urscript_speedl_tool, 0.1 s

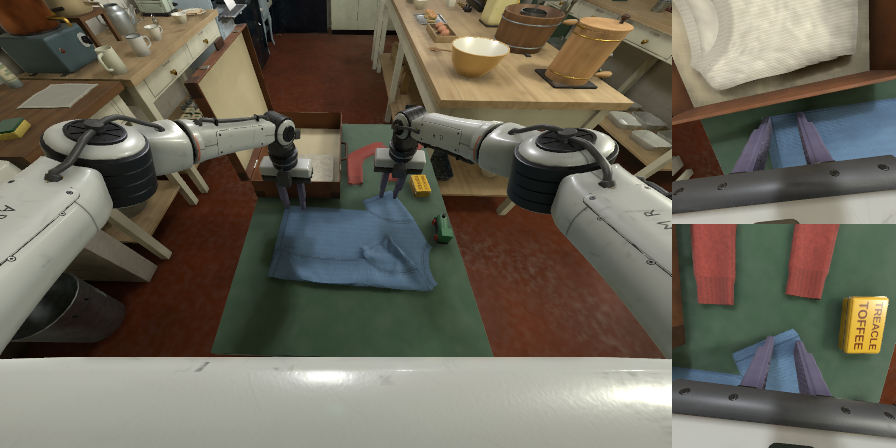R 171 542 502, 1 100 9, 100 0 -9, 32. L -128 543 454, 0 100 0, 100 0 -9, 40. Base. Head 0 55. Camera 562, 0 82 57, 100 0 0

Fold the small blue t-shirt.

speedl(in_tool([-0.005, -0.002, 0.012, 0.00, 0.00, 0.00]), a=5) # right
rq_move(190) # right
speedl(in_tool([0.001, 0.000, 0.011, 0.00, 0.00, 0.00]), a=5) # left
rq_move(176) # left
set_base([0.000, 0.000, 0.00])
set_head([0.00, 0.00])
